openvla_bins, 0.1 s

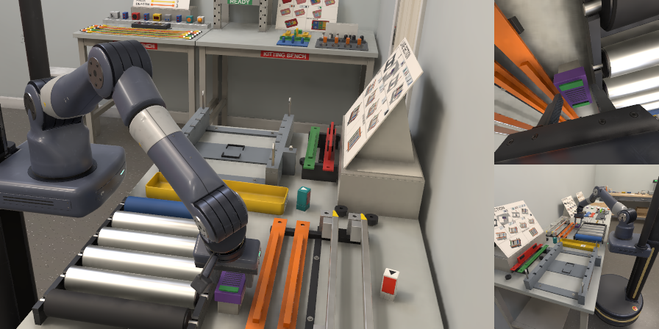R -29 215 992, 6 62 79, -98 -9 15, 57. Base. Camera 666, 3 -91 -42

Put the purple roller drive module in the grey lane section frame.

128 128 128 128 128 128 39 128 128 128
